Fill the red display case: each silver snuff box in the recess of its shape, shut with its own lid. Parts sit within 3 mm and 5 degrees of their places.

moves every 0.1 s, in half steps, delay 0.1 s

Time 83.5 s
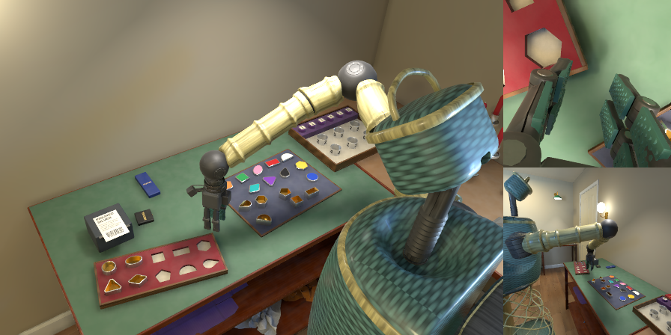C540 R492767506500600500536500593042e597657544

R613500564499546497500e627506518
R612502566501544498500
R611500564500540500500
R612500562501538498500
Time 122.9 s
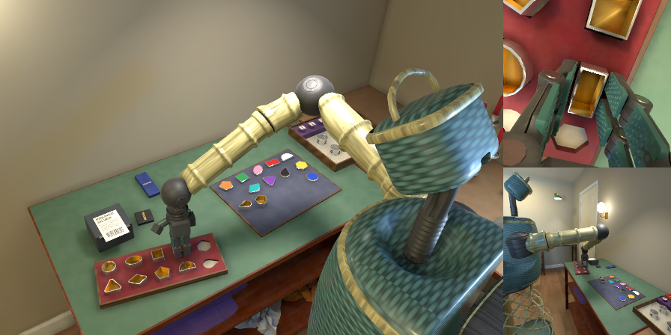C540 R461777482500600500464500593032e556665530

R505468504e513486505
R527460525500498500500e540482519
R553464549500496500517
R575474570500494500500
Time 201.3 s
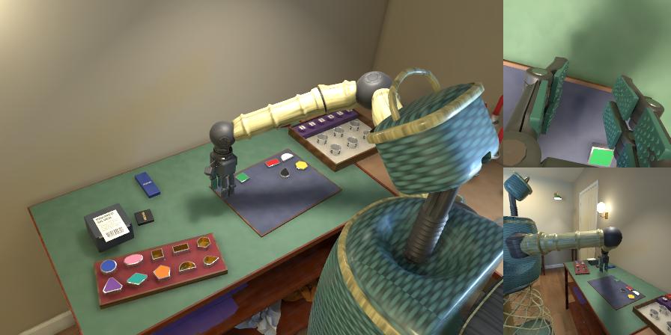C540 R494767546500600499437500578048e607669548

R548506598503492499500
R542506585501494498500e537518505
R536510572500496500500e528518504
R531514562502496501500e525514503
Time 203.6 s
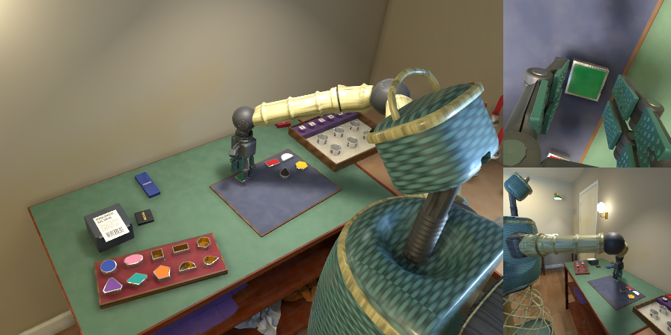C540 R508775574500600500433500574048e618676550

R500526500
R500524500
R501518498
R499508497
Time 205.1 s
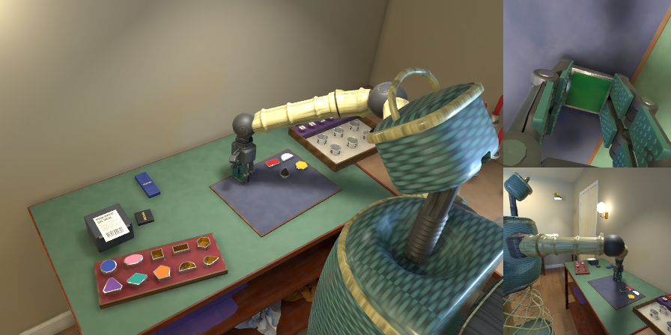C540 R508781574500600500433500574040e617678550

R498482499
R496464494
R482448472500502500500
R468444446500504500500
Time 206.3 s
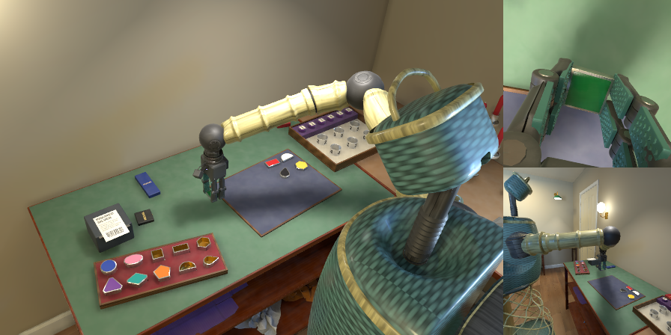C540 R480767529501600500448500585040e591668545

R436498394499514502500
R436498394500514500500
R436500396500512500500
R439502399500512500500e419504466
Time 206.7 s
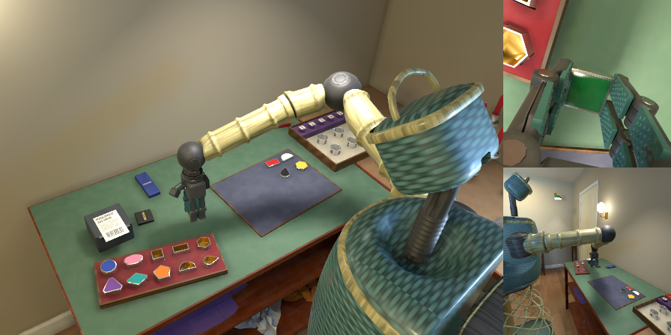C540 R466767505501600500457500590040e573667539

R444502407499510502500e429506468
R450502416499508502500e433506467
R458504427500506500500e444508471
R463508438500504500500e452510474
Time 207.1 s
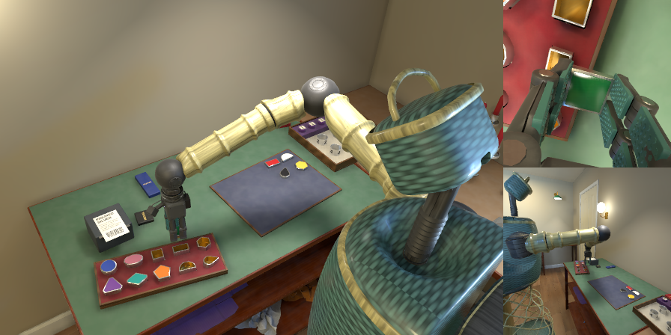C540 R455767488500600500462500593040e561668533

R469510451e461510478
R478510462e469504480
R485510476
R492508487
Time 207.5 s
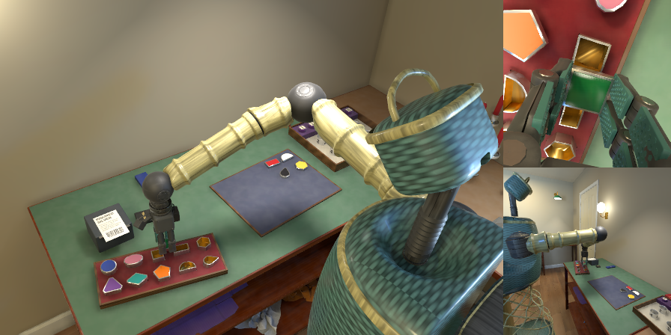C540 R449770478500600500464500593040e550670527

R498508495
hold
hold
hold
R488500493
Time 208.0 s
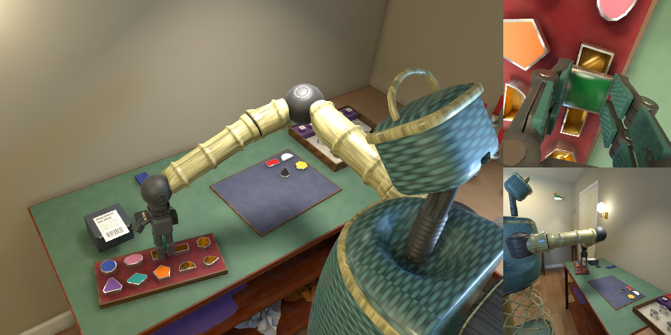C540 R449771477500600500464500593040e549670527

R476504489500502500500
R474508489
R480510491
R491508497
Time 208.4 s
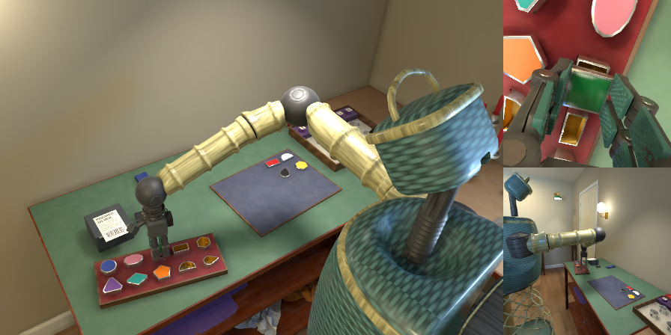C540 R444772475501600500464500593040e545672524

R498508499
R500510500
R501514498
R501518498
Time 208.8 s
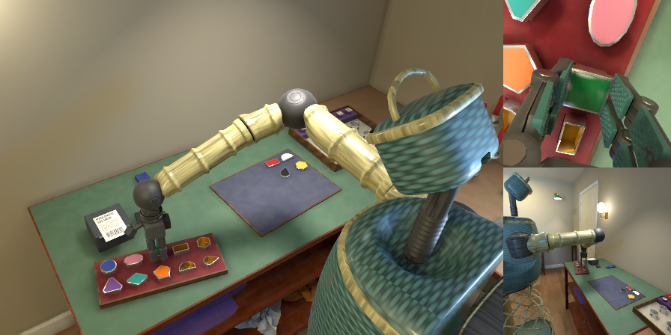C540 R443774475500600500464500593040e544673523

R500520500
R500516500
hold
hold
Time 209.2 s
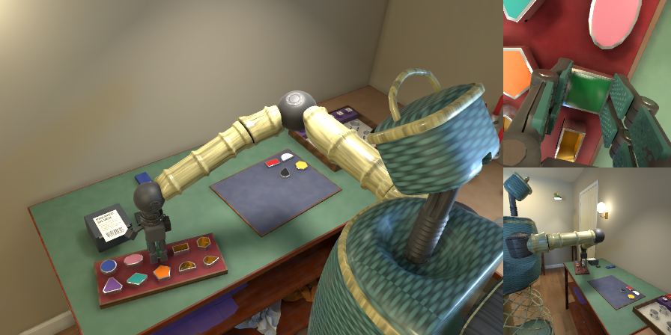C540 R443776475500600500464500593040e544674523

R500506500500500500510
R500500500500500500507
hold
hold
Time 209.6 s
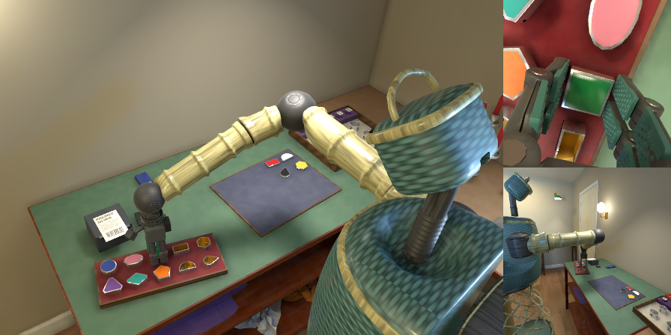C540 R443776475500600500464500593047e544674523

hold
hold
hold
hold
R503480503
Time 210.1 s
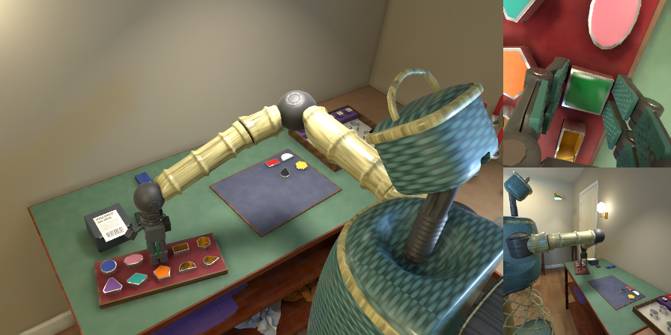C540 R443776475500600500464500593047e544674523

R510464512
R533462539500498500500
R557470567500496500494
R571480592500496500500
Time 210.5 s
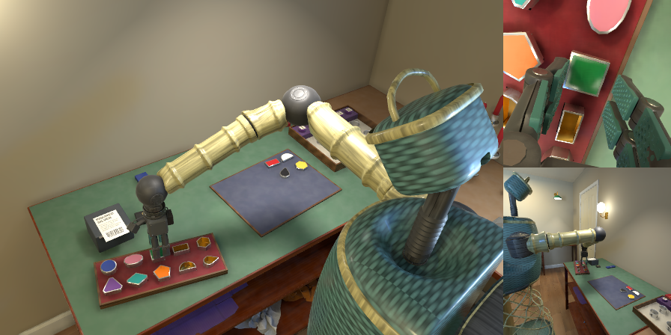C540 R448769481500600500463500593047e553669529

R580488601498496499500e601496556
R584494603498494499500
R584498603501494498500
R582500602501494498500
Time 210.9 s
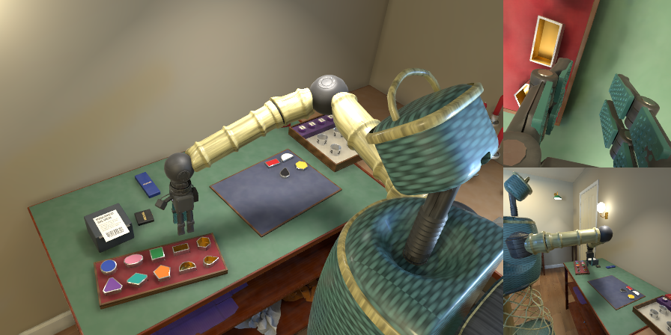C540 R466767503499600500460500591041e576667540

R580500601500492500500
R582500604500492500500
R584500603501492498500e600504523
R582500602501492498500e593510519
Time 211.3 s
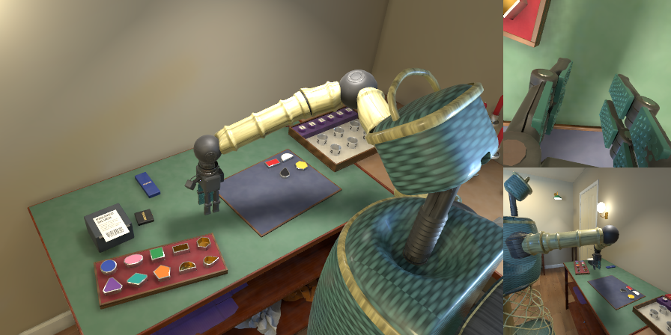C540 R485767526499600500454500589041e598668547

R580500601501492498500
R582500604501492498500
R582498602502492501500
R582498602502492501500
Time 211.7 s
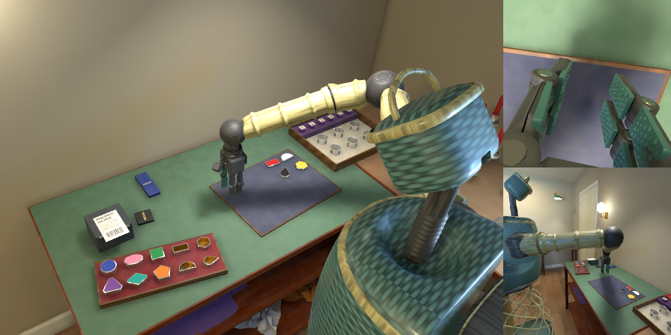C540 R503767549500600499449500586041e619669549

R582500602501492498500e577510500
R582500602501492498500e571512498
R582500602500494500500e567512497
R580498601500494500500e559512496
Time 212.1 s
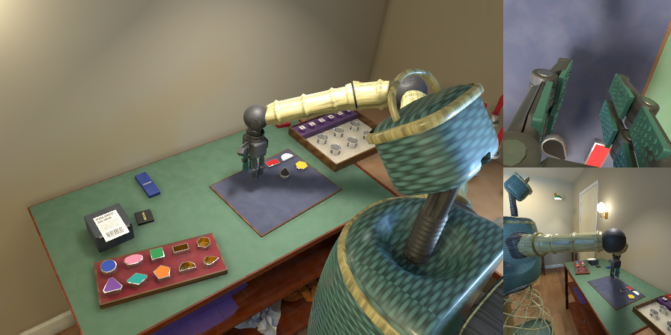C540 R522767572500600499443500582041e635671548

R580500601503494499500
R574504595503494499500
R567506584
R559508572500498500500
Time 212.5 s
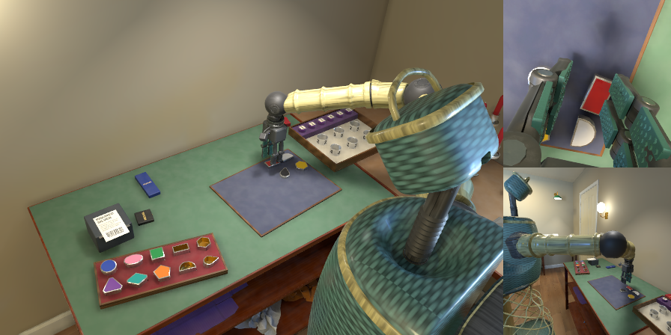C540 R539768594500600499440500580041e645673547

R550512563502498501500
R538516548503498499500
R529520536
R518518521
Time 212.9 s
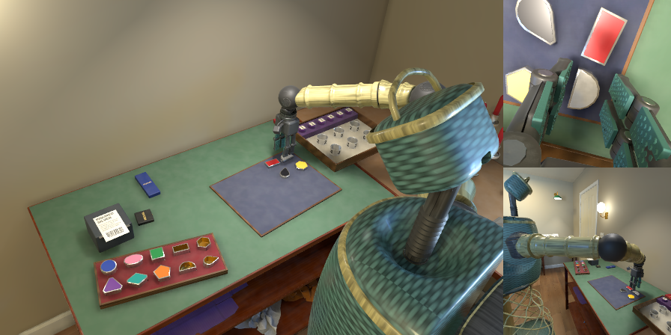C540 R550771606500600500439500579041e647676547

R509516510
hold
R498502499
hold
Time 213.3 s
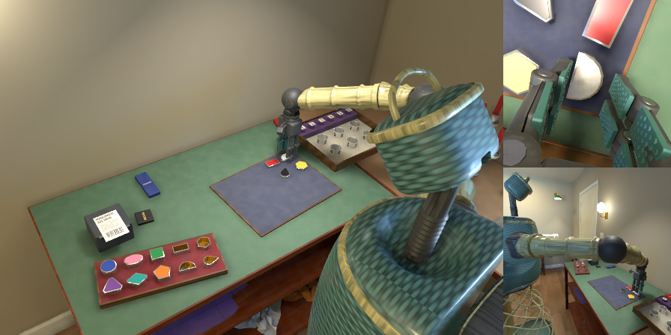C540 R552774609500600500439500579041e647677547

hold
R501508496
R501518496
R501526498
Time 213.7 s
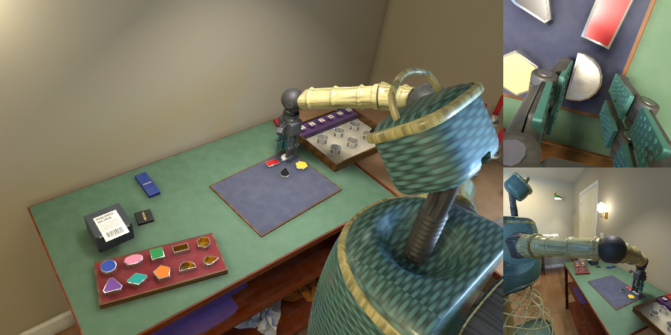C540 R552776609500600500439500579041e647677547

R499526497
R499520497
R498510499
R498504499
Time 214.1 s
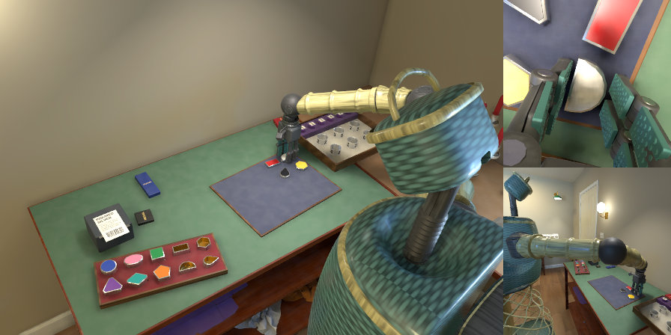C540 R552781608500600500439500579041e646679548

hold
R501500498500500500485
R501498498
hold
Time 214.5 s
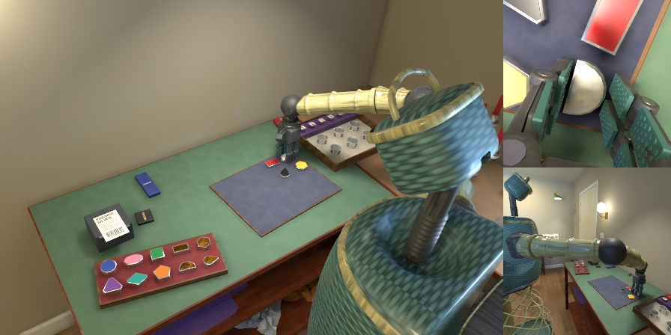C540 R552781608500600500439500579038e646679548

R498498499
hold
hold
hold
R499480497
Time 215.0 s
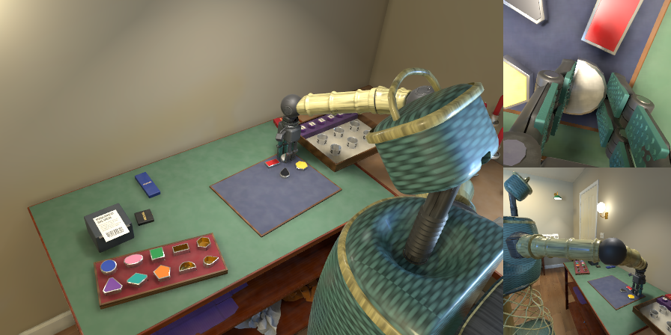C540 R552781609500600500439500579034e645679548

R496462492
R482446468500502500500e514486497
R467442439e512478496
R453454413500504500500e501474498
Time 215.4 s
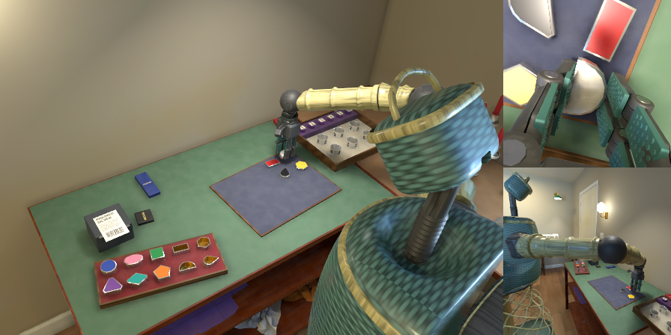C540 R548771602500600500440500580034e648675547

R440468395500506500500e489478500
R436484388498506499500e475486504
R436492388498506499500e471488504
R437498386498508499500e462492505
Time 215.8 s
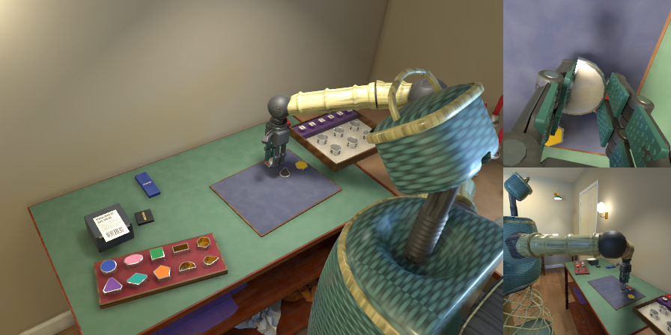C540 R535767578500600501443499582034e644671547

R435500385498508499500
R435500385498508499500
R435498385497508501500
R435498385499510502500
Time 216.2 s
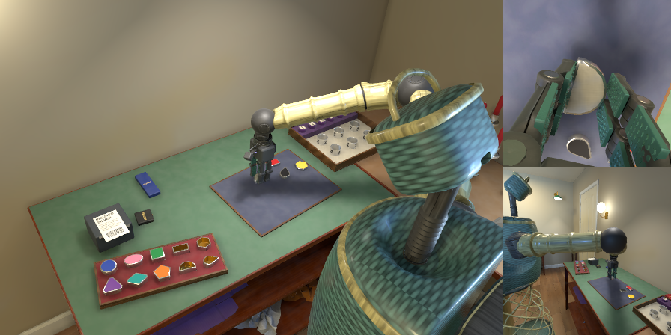C540 R520767553500600500449500586034e633669548

R436500388500510500500e431492503
R436500388498508499500e427498501
R437500386498508499500e420500499
R436498388499508502500
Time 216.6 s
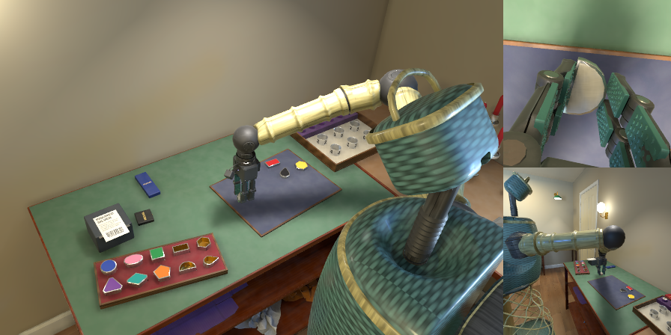C540 R506767528501600500455500589034e616667548

R436500388499508502500
R436500388498508499500
R437500386498508499500
R436500388499508502500e402498477
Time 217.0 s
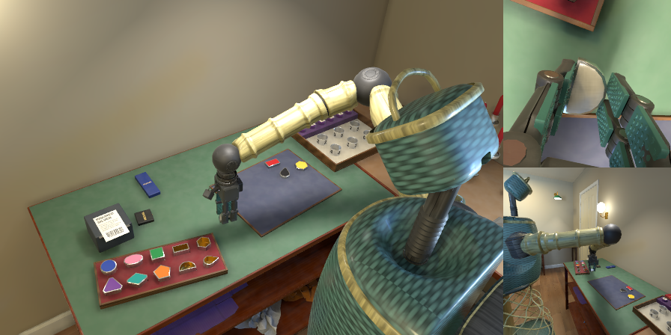C540 R492767503501600500461500592034e595665545

R438500390499506502500e401504473
R443502399500504500500e410506474
R448502409500504500500
R455504420499504502500
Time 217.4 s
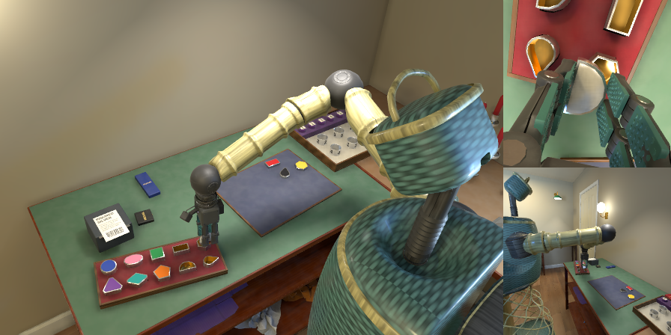C540 R479767481501600500465500594034e574666539

R463508431
R470508447
R476510460
R484512473
